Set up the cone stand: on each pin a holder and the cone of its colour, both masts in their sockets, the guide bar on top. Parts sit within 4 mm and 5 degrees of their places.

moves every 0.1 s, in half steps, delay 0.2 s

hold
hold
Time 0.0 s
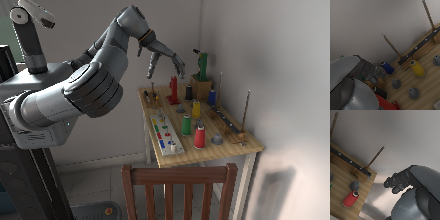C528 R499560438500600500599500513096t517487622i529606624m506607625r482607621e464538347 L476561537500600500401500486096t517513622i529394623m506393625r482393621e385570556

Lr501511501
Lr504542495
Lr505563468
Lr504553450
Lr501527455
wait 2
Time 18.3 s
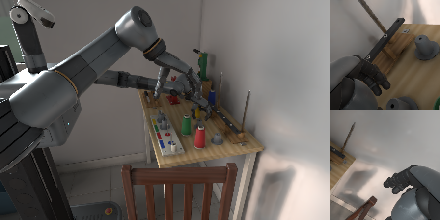C528 R508560391500600500599500513096t517487622i529606623m506607625r482607621e436543315 L546640495500600500401500516044t516483624i526423625m506423624r487459566e436596529

L500516500t500495500i500505500
Lt500495500i500505500m500504500
Lt500495500i500505500m500504500
L498500500t500495500i500505500m500504500
Lt500500499i500501500m500504501
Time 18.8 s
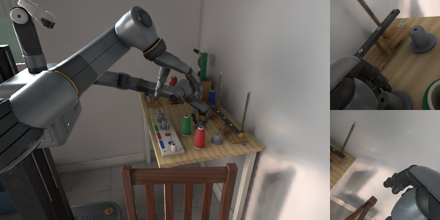C528 R508560391500600500599500513096t517487622i529606623m506607625r482607621e436543315 L546646495500600500401500516031t516477624i526430625m506429624r487459566e436597529

Lm500504500
Lm500505500
L500498500t501493499i500504499m500501499
L500492500t501486498i499507499m500502499r500500498
L500472500t501485497i499507498m500502498r500500497
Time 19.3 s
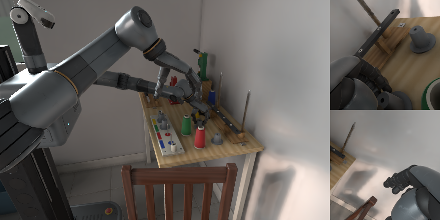C528 R508560391500600500599500513096t517487622i529606623m506607625r482607621e436543315 L546646495500600500401500516026t516476623i525432625m506435625r487459566e436598529

L498446500m500504498
L492422496500502500500i499508498m500505498r500500497
L486408493r500500497
L473406485500504500500t502488497
L459412480500506500500t503487497i499509498m500506498r500500497
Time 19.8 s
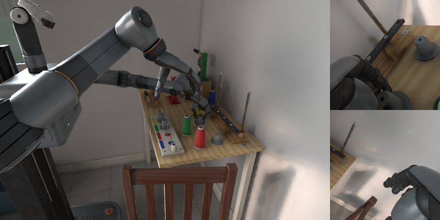C528 R508560391500600500599500513096t517487622i529606623m506607625r482607621e436543315 L545636495500600500401500517023t516473623i525432625m506435624r487459563e436594531

L441428473500510502500t503486497i499510498e478472531
L426446466500514502500t503484496i499510497m500507497r500499497e470480534
L416472460500518502500t502484496m500506498e462490534
L410492457498520502500i499510497r500499498
L408506457498520502500
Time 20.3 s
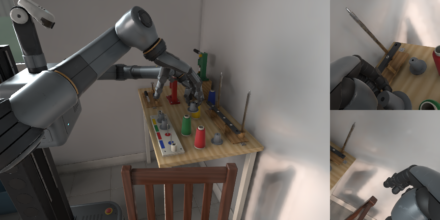C528 R508560391500600500599500513096t517487622i529606623m506607625r482607621e436543315 L532614489501600501403501524023t516473624i525433625m506435624r487459559e431587538

L410516457500520502500
L414530458500518502500
L422542464498514502500
L449546475498508502500
L473542487500504502500
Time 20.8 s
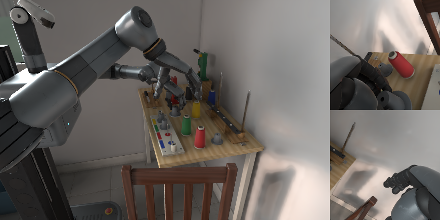C528 R508560391500600500599500513096t517487622i529606623m506607625r482607621e436543315 L508616477501600501409500541022t516473623i525433625m506435624r487458557e420588546

L490526495
hold
hold
hold
L500502500
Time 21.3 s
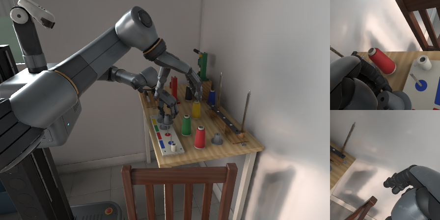C528 R508560391500600500599500513096t517487622i529606623m506607625r482607621e436543315 L501625473500600500410500544022t516473623i525433625m506435624r487458557e415591547

L502508500
L500516500
L500524500
L500538500
L500552500
L498558500
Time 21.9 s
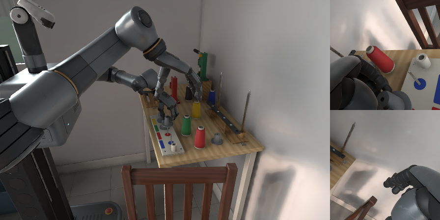C528 R508560391500600500599500513096t517487622i529606623m506607625r482607621e436543315 L501628473500600500410499544022t516473623i525433625m506435624r487458557e415593546

L498556500
L500540500500500498500
L500524500
hold
hold
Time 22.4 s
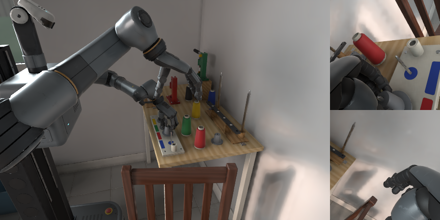C528 R508560391500600500599500513096t517487622i529606623m506607625r482607621e436543315 L501641473500600500410499544022t516473623i525433625m506435624r487458557e412599545

hold
L500500500
Lt502488497i499508498m500504498r500499499
Lt501496499i500503499m500501499r500499500
L500496500t500501500i500499500m500499500r500501500
L500492500t500501500i500499500m500499500r500501501
L500486500t500502500i500498500m500498500
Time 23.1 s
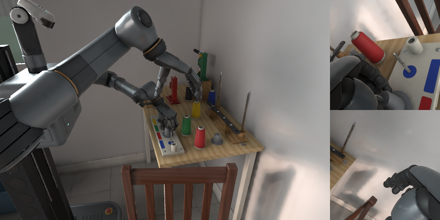C528 R508560391500600500599500513096t517487622i529606623m506607625r482607621e436543315 L501643474500600500410500544023t516473624i525433625m506435624r486457557e412599545

L500468500t500502500i500498500m500497500
L500448500t500505500i501494500m500494500r500500501e510472507
L508436498500502500500t501510500i501490500m500489500r500501505
L524432495i501492500m500490500r500501505
L552446489504506500500r500501506
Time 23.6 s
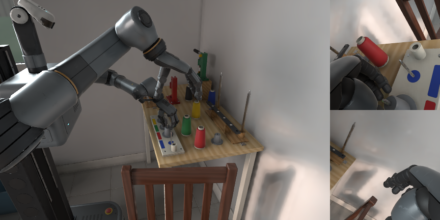C528 R508560391500600500599500513096t517487622i529606623m506607625r482607621e436543315 L501638473500600500410500544029t516476624i526430625m506432624r487458557e413596546

L575460484506510498500r500500505
L591474481506512494500r500500504
L597486479508514494500
L597492479510514493500
L597496479510516491500
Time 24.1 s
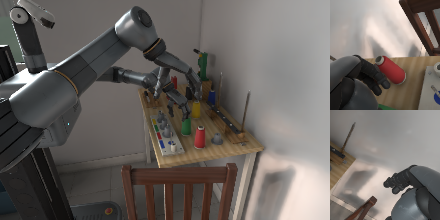C528 R508560391500600500599500513096t517487622i529606623m506607625r482607621e436543315 L517623470502600503414500551048t517486624i526421625m506421624r487460566e427591539

L597502479508516492500
L599508479508516492500
L597520481510514491500
L591530483508512492500
L579548484506510494500
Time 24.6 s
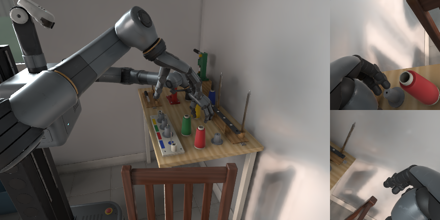C528 R508560391500600500599500513096t517487622i529606623m506607625r482607621e436543315 L543622465508599510422500563048t517486624i526421625m506421624r487460566e446588522

L564562489504506494500
L540564494502504496500
L518552499
L506530502
hold
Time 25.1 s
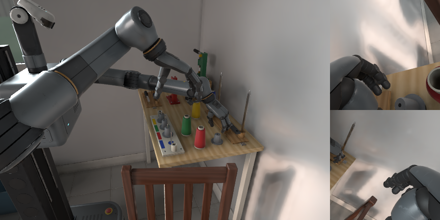C528 R508560391500600500599500513096t517487622i529606623m506607625r482607621e436543315 L562635461513598514428499569048t517486624i526421625m506421624r487460566e456587501

hold
hold
L498518498t500495500i500505500m500504500
L496534498
L496538500t500495500i500505500m500504501
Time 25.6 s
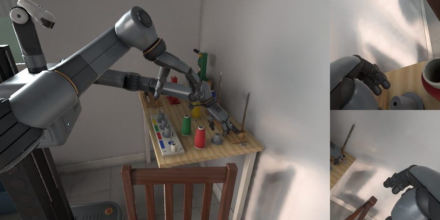C528 R508560391500600500599500513096t517487622i529606623m506607625r482607621e436543315 L563639462514598514428500569048t517486624i526421625m506421624r487460566e456588499

L498530500t500496500i499506500m500504501
L500516500t500496500i499506500m500505500
L500504500t500496500i499506500m500506500
Lt500496500i499506500m500506500
Lt500496500i499506500m500505500
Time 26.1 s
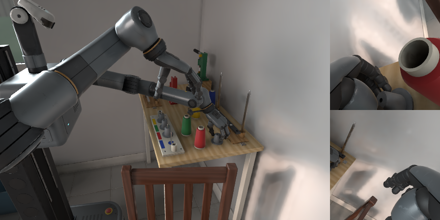C528 R508560391500600500599500513096t517487622i529606623m506607625r482607621e436543315 L563647462513598514428500569033t517479624i526430625m506428625r487460566e455591498

Lt500496500i499506500m500506500
Lt500501500i500501500m500506500
Li500500499m500506500
L500498500m500506500
L500492500t501494499i500505499m500501499
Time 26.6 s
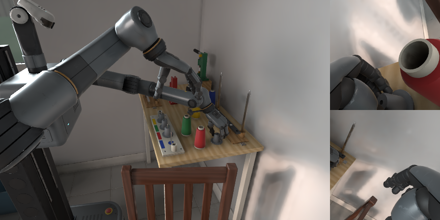C528 R508560391500600500599500513096t517487622i529606623m506607625r482607621e436543315 L563646461514598514428500569026t516478624i525434625m506437625r487460566e455591498

L498468500t501487498i499507499m500502498r500500498
L496440500m500502498r500500497e501474528
L488416499502498500500t501487497i499507498m500504498
L476402497500494500500i499508498m500505498r500500497
L458402494500490500500t501487497r500500497
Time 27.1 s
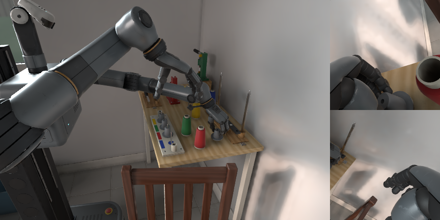C528 R508560391500600500599500513096t517487622i529606623m506607625r482607621e436543315 L562637461514598514428500569023t516476624i525435625m506438625r487459564e455589501

L440412495500484500500t502486497i499509498m500506498
L419434492500478502500t502484496i499510497m500507497r500500497
L405456489498470502500t502483496
L397478489498466502500i499510497r500499497
L395496489500464502500
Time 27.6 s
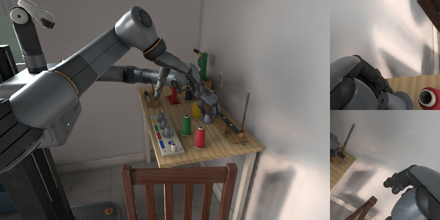C528 R508560391500600500599500513096t517487622i529606623m506607625r482607621e436543315 L549616460512598516420500560022t516476623i525436625m506439624r487459561e451584516

L395508487500462502500
L395518487500464502500t503483496r500499498e477516523
L399528489500468502500
L405538491500474502500
L433546491500484502500
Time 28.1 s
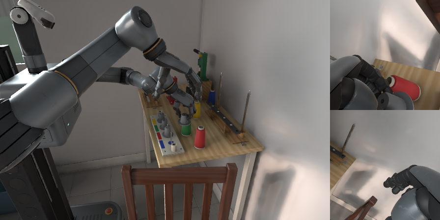C528 R508560391500600500599500513096t517487622i529606623m506607625r482607621e436543315 L521615457507598519405501530022t516476623i525436625m506439624r487458558e442589527

L464546496500490502500
L484530497
L494512498
hold
hold
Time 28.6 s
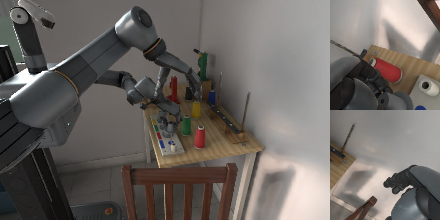C528 R508560391500600500599500513096t517487622i529606623m506607625r482607621e436543315 L506625455504598519401501516022t516476623i525436625m506439624r486458556e437595529

L500498504486500501500
L500500506474500499500
L500500506480500499500
hold
hold
hold
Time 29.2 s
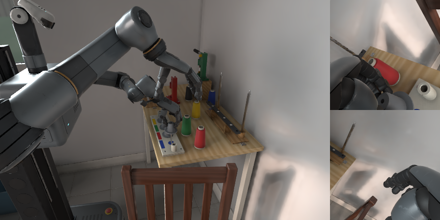C528 R508560391500600500599500513096t517487622i529606623m506607625r482607621e436543315 L506625455504600507401503516022t516476623i525436625m506439624r486458556e433598532

hold
L500504502
L500508500
L500516500i499511496m500505498r500499500
L500524500
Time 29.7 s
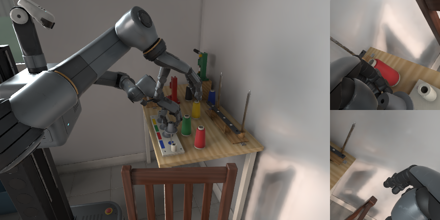C528 R508560391500600500599500513096t517487622i529606623m506607625r482607621e436543315 L506625455504600507401503516022t516476624i525436625m506439624r486458556e433598532

L498540500
L498552500
L500558500
L500556500e490514499
L498542500
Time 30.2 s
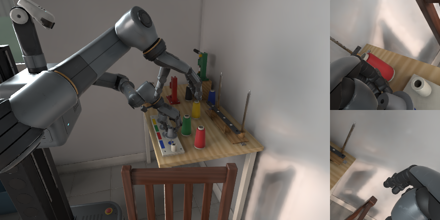C528 R508560391500600500599500513096t517487622i529606623m506607625r482607621e436543315 L506634455504600507401503516022t516476624i525436625m506439624r486457556e431601532

L500522500
hold
L500502500
hold
hold
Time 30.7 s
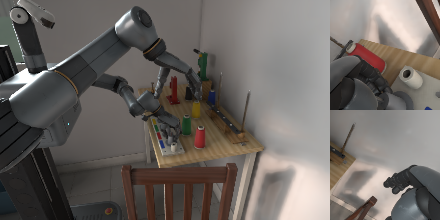C528 R508560391500600500599500513096t517487622i529606623m506607625r482607621e436543315 L506643455504600507401503516022t516476624i525436625m506439624r486457556e429604531

L500500500t501491498i500506498m500503499
L500498500t500501500i500501500m500501500
L500494500i500499500m500499500
L500486500t500501500i500498500m500498500
L500468500t500501500i500498500m500497500
L500448500t500502500i500497500m500497500
L504432504t501507500i501491500m500488500r500502504
L511426513t501512500i501486500m500484500r500503506
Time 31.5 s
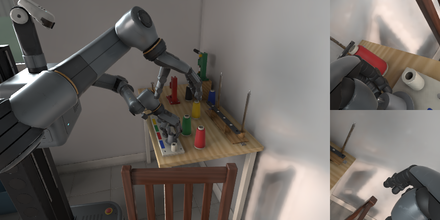C528 R508560391500600500599500513096t517487622i529606623m506607625r482607621e436543315 L506640455504600507401503516027t516478624i525434625m506437624r486457556e429603532

L528432533498500502500t501514500i502484500m500482500r500503507
L543444554496500504500t500508500m500488500r500501506
L553460565494500504500r500500504
L558476571494500502500r500500503e493472520
L560490571494500502500
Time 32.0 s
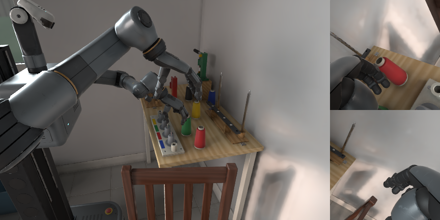C528 R508560391500600500599500513096t517487622i529606623m506607625r482607621e436543315 L511622462503600505401502516058t517492624i527417625m506417625r487460564e432595534

L555500565494500502500r500500501
L538516546
L521524527
L509520512500500500500
hold
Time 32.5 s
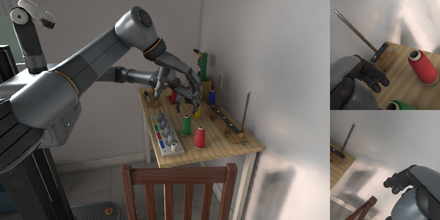C528 R508560391500600500599500513096t517487622i529606623m506607625r482607621e437543315 L525620479500600500401500516060t517492624i527415625m506415625r487460567e430591538

hold
hold
hold
L498512500t500497500i500502500m500503500
L496526498t500495500i500505500m500505500
L498536498m500505500
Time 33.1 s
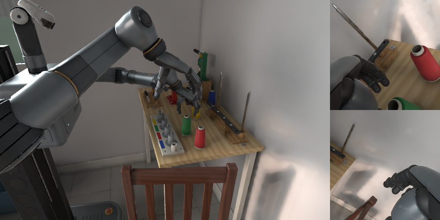C528 R508560391500600500599500513096t517487622i529606623m506607625r482607621e437543315 L526622481500600500401500516060t517492624i527415625m506415625r487460567e430592538

L500536500t500496500i500505500m500505500
L500532500t500496500i500505500m500505500
L498524500t500496500i500505500m500505500
L498514500t500496500i500505500m500505500
Lt500496500i499505500m500505500
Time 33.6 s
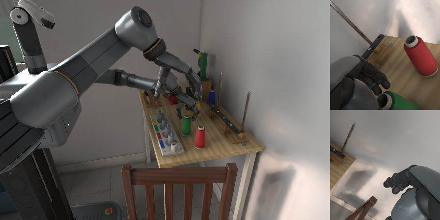C528 R508560391500600500599500513096t517487622i529606623m506607625r482607621e437543315 L526631480500600500401500516048t517487624i526422625m506422625r487460567e429595537

Lt500496500i499506500m500505500
Lt500496500i499506500m500505500
Li500502499m500501499
Lt501489498i500504498m500504498r500500498
Lt502482496i500507498m500506497r500500497
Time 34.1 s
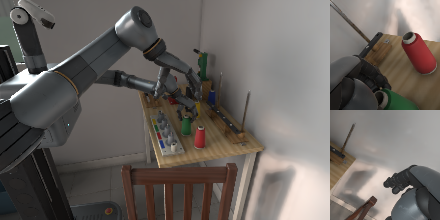C528 R508560391500600500599500513096t517487622i529606623m506607625r482607621e437543315 L526633480500600500401500516038t517483624i526428625m506428625r487460567e428596537

L500498500t502481496i499508499m500508498
L500492500t501481496i499510498m500509497r500500497
L496470502i499511498r500500497
L488448507
L467434514r500500497
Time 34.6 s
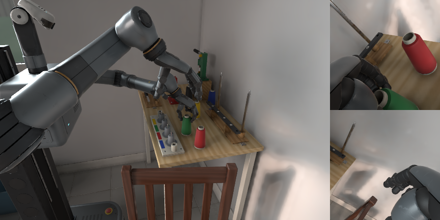C528 R508560391500600500599500513096t517487622i529606623m506607625r482607621e437543315 L526632480500600500401500516036t517480623i526428625m506428624r487460563e428596537

L445426521e466462538
L429432528e452458545
L421444530t502482496i499510498m500509498r500499498
L419458530
L423470530
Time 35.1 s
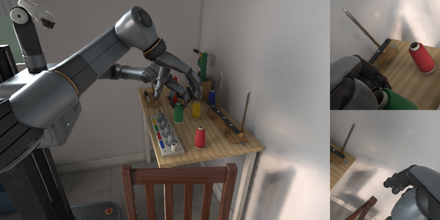C528 R508560391500600500599500513096t517487622i529606623m506607625r482607621e436543315 L513614485501600500401501516035t516480623i526429625m506428624r487460560e421588545

L441494523r500499498
L463512514
L482514505
hold
hold
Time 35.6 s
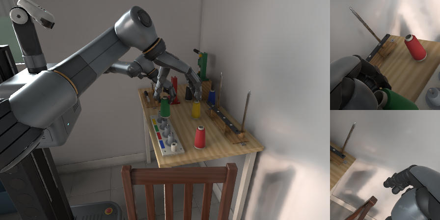C528 R507560391500600500599500513096t517487622i529606623m506607625r482607621e437543315 L497611491501600500401501516035t516480623i526428625m506428625r487458557e405581553

hold
L496504502
L494510502
L494522500
L498536498
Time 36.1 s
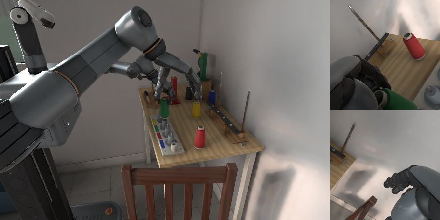C528 R508560391500600500599500513096t517487622i529606623m506607625r482607621e436543315 L497612491500600500401500516035t516480623i526428625m506428625r487458557e404581553

L500544498
L500544500
L500544500
L500542500
L500530500
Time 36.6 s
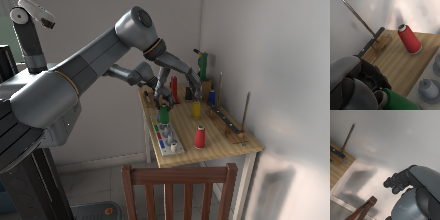C528 R508560391500600500599500513096t517487622i529606623m506607625r482607621e436543315 L497622491500600501401500516035t516480623i526428625m506428625r487458556e403585553

L500520500
L500508500
L500502500t503482496r500499500
hold
hold
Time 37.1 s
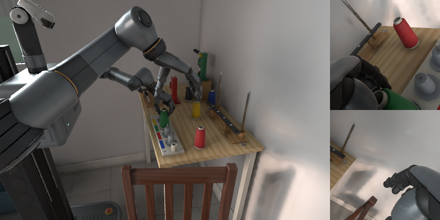C528 R508560391500600500599500513096t517487622i529606623m506607625r482607621e436543315 L497628491500600501401500516035t516481623i526429625m506429625r487458556e402588552

Lt501491499i500505499m500505499
L500500500t499500500i500501500m500499500r500501500
L500496500t499501500i500499500
L500488500t499501500i500498500m500498500
L500466500t500501500i500498500m500498500
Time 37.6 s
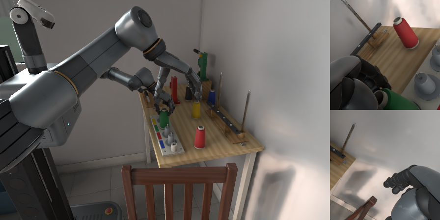C528 R508560391500600500599500513096t517487622i529606623m506607625r482607621e436543315 L497628491500600501401500516037t517482624i526428625m506428625r486457556e402588552

L502448502t500502500i500497500m500497500
L512440509t500507500i501491500m500491500r500501504
L527442519t501509500i501489500m500489500r500501505
L550454533t501507500r500500507
L570470546r500501506
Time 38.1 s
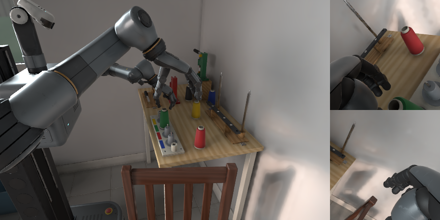C528 R508560391500600500599500513096t517487622i529606623m506607625r482607621e437543315 L498619492500600501401500516045t516485624i526424625m506424625r487458557e403584553

L581484554t500501500r500501505
L583494556
L583500558
L581504556e543500480
L581510556
